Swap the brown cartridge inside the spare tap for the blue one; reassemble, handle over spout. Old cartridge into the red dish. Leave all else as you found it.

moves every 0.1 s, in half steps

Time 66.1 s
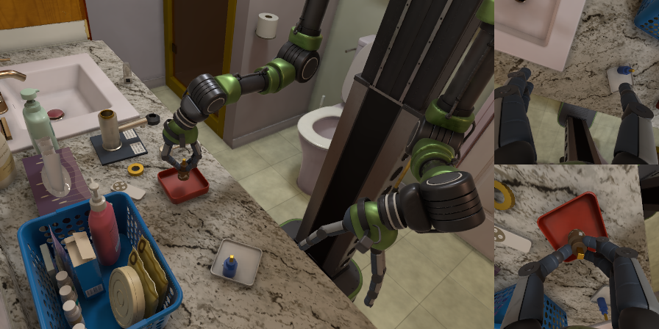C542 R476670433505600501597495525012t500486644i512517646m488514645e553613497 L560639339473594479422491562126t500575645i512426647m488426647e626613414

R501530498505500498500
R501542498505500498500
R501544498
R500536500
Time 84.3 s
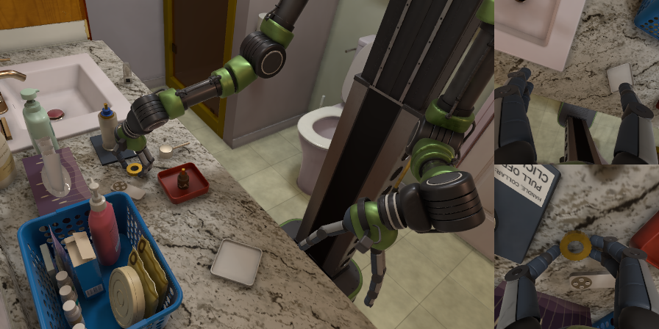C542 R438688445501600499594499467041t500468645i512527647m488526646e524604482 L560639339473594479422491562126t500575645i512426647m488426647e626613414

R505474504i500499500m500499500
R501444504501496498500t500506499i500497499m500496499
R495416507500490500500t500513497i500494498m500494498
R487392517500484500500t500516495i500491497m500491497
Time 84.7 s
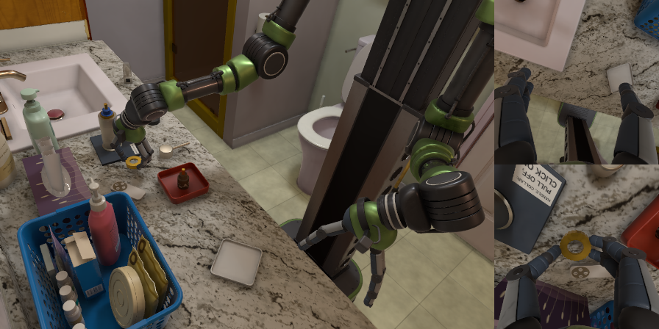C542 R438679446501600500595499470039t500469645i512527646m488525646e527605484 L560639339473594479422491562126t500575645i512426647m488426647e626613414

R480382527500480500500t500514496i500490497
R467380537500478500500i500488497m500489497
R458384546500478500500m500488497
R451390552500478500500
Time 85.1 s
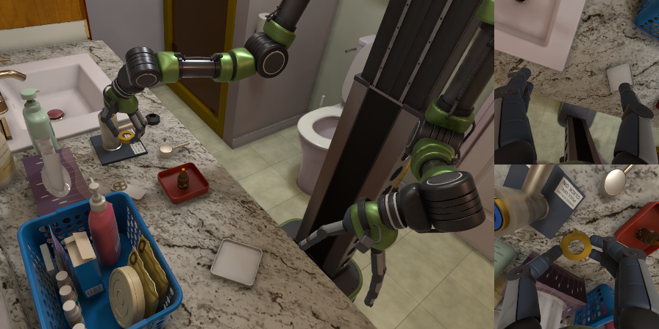C542 R432659452501600500598499482038t500470645i512527646m488525646e527606487 L560639339473594479422491562126t500575645i512426647m488426647e626613414

R445392557500478500500
R444394558500478500500
R444402560500478500500
R443436562500476500500
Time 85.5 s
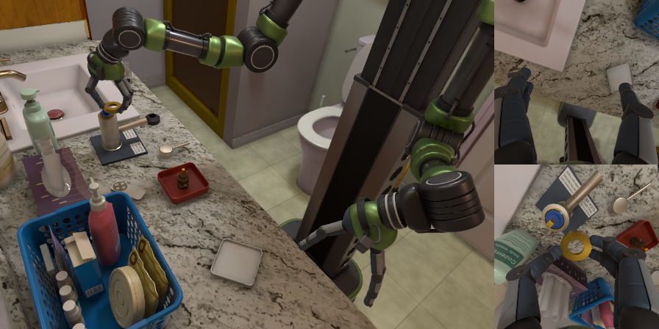C542 R422642462501600500600499495038t500470645i512526646m488524646e520604489 L560639339473594479422491562126t500575645i512426647m488426647e626613414

R444476560500476500500
R457510548500480500500
R471524532500486500500
R488522515
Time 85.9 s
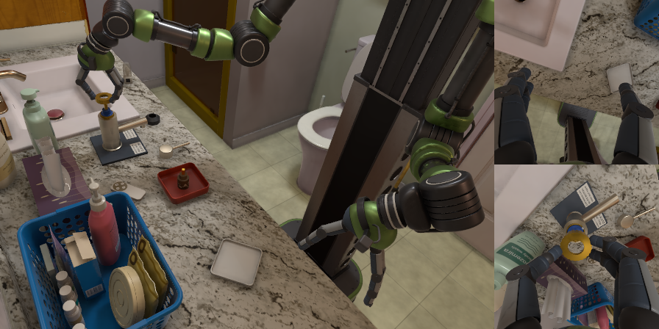C542 R415643469502600500600498506038t500470645i512526646m488524646e514601491 L560639339473594479422491562126t500575645i512426647m488426647e626613414

hold
hold
hold
hold
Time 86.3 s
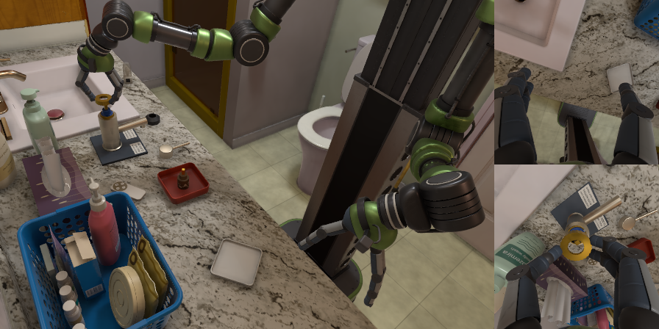C542 R415644469502600500600498507038t500470645i512526646m488524646e514601492 L560639339473594479422491562126t500575645i512426647m488426647e626613414

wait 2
R505504498502496501500
R508512496504492501500
R510522495
R507528498
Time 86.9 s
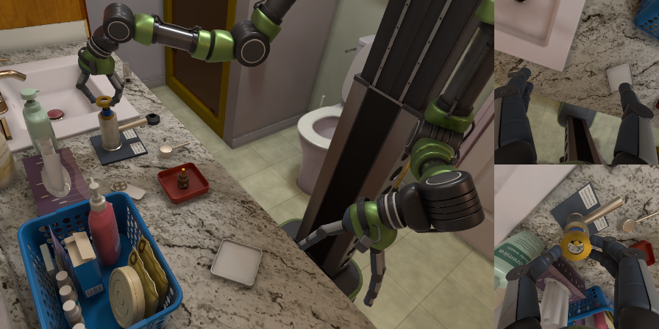C542 R415646469501600502599498510038t500470645i512526646m488524646e515601491 L560639339473594479422491562126t500575645i512426647m488426647e626613414

R504534499
R502534501
R502530501
R502524501
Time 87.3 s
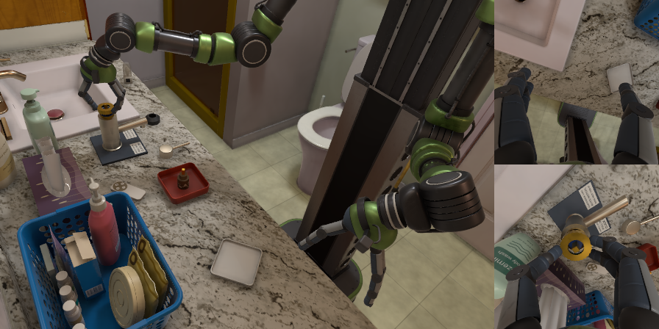C542 R415652469501600502599498510038t500470645i512526646m488524646e516602492 L560639339473594479422491562126t500575645i512426647m488426647e626613414

R504520501
R504518501
R504512501
hold
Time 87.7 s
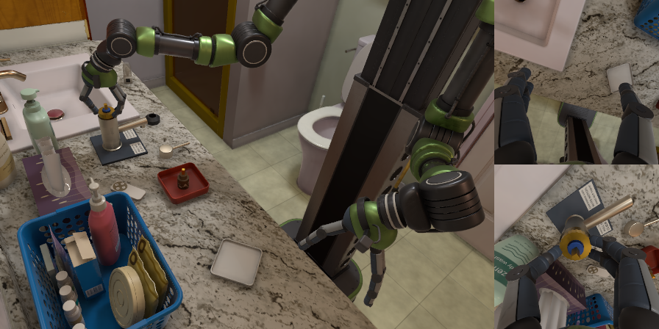C542 R415655469501600502599499510038t500470644i512526646m488524646e516602492 L560639339473594479422491562126t500575645i512426647m488426647e626613414

hold
hold
R499502502498522499500
R498500506497548497500
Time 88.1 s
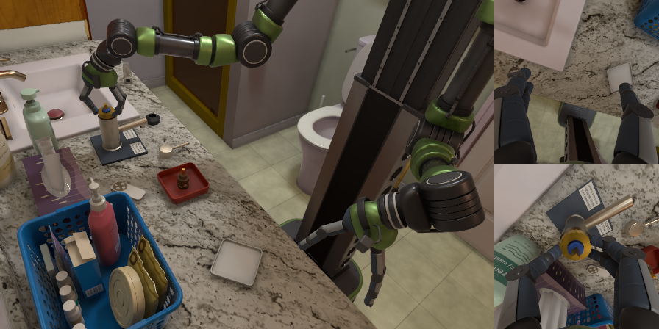C542 R415655469501600502600499508038t500470644i512526646m488524646e516602492 L560639339473594479422491562126t500575645i512426647m488426647e626613414

R500500506496584494500
R500500506496612492500
R500500506496630492500
R502500505496636494500
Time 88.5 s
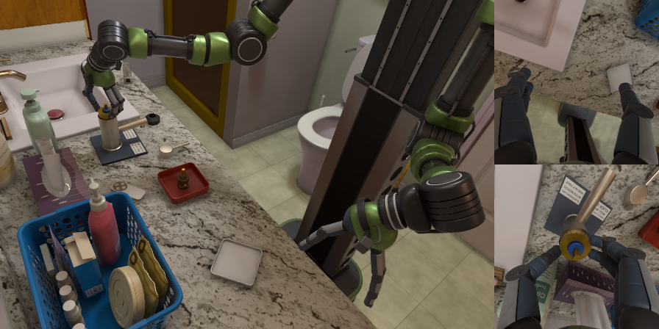C542 R415655469505600497588494453038t500470644i512526646m488524646e511598488 L560639339473594479422491562126t500575645i512426647m488426647e626613414

R504500506496638494500
R506500507495638496500
R507500505493638495500
R509500503493638495500
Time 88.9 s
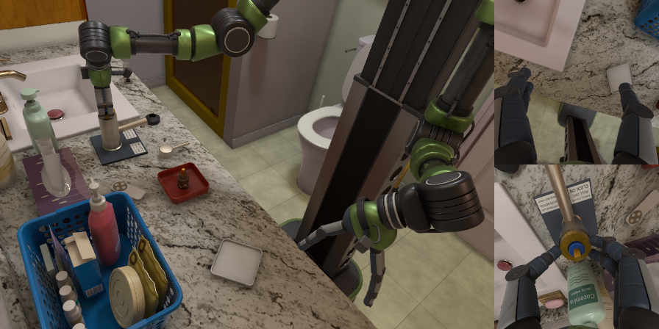C542 R414655470501600491527491404038t500470644i512526646m488524647e501591485 L559639339473594479422491562126t500575645i512426647m488426647e626613414

R510500502495638496500
R511500500497638497500
R511500500496638499500
R510500497496638499500
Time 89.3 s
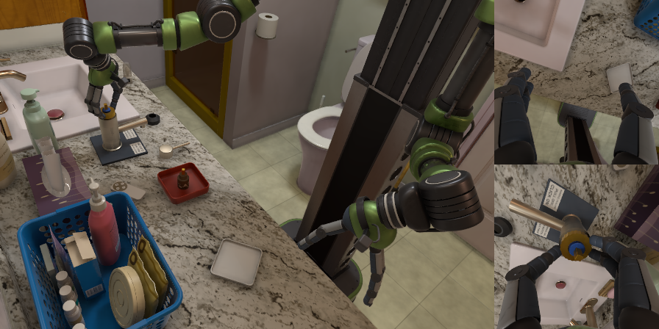C542 R415655470493599491449489414038t500470644i512527647m488525647e492582484 L559639339473594479422491562126t500575645i512426647m488426647e626613414

R510500495496638499500
R508500495496638499500
R507500494496638499500
R507500492496638499500
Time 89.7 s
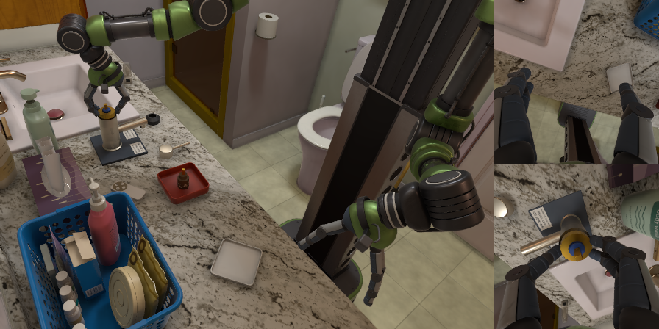C542 R415655470488599499403488478038t500471644i512527647m488525647e487576486 L560639339473594479422491562126t500575645i512426647m488426647e626613414

R505500491496638501500
R503500491497638501500
R503498492497638503500
R501498492497638503500
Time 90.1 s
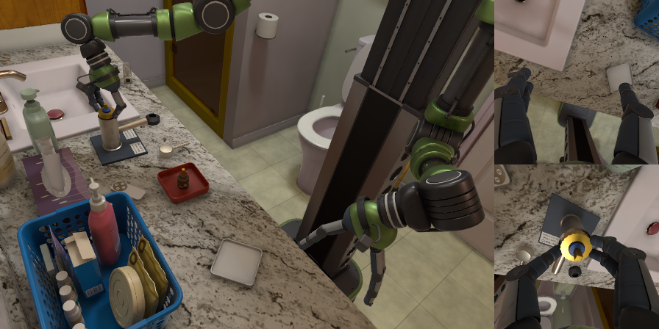C542 R416655470491599508417488554038t500471644i512527647m488525647e490581490 L560639339473594479422491562126t500575645i512426647m488426647e626613414

R500500494497638503500
R498500493497638503500
R498500495497638503500
R498498495499638504500
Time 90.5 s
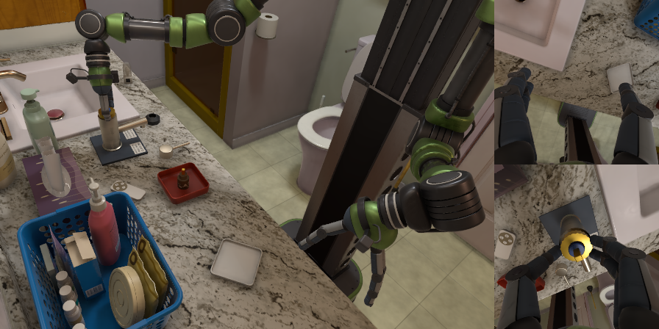C542 R416656470499599512481488597038t500471644i512527647m488525647e498590493 L560639339473594479422491562126t500575645i512426647m488426647e626613414

R497498497499638504500t500511498i500487496m500486495
R496500499499638504500
R496500499499638504500
R496498501501634504500
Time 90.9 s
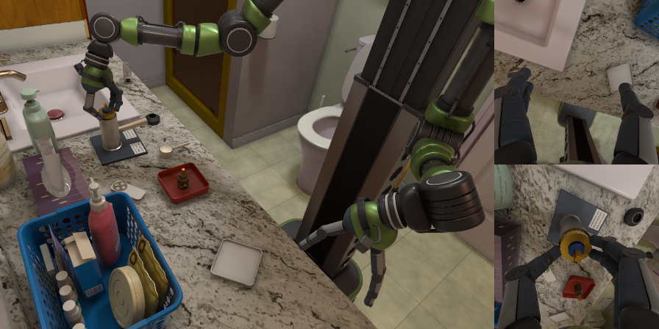C542 R415656469508599509558488581038t500470644i512526646m488525646e507597494 L560639339473594479422491562126t500575645i512426647m488426647e626613414

R497498501501614504500
R497498501501586503500
R497498501501552503500
hold
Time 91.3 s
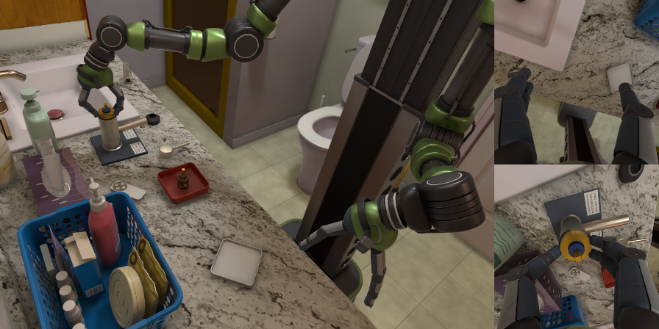C542 R415656469510599504592489538038t500470644i512526646m488525646e510599492 L560639339473594479422491562126t500575645i512426647m488426647e626613414

hold
hold
hold
R499500502500496500500t500509499i500491498m500490498
R499500502500494500500t500503499i500497499m500497499
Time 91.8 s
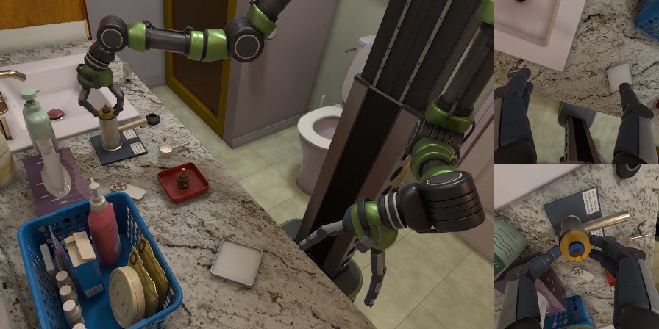C542 R415656469510599504593489534038t500470644i512527646m488525646e511599492 L560639339473594479422491562126t500575645i512426647m488426647e626613414

R499500502501490498500t500499500i500501500m500501500
R499500502501484498500t500498500i500502500m500502500
R500500500500466500500t500497500i500503500m500503500
R502500501500446500500t500496500i500504500m500504500
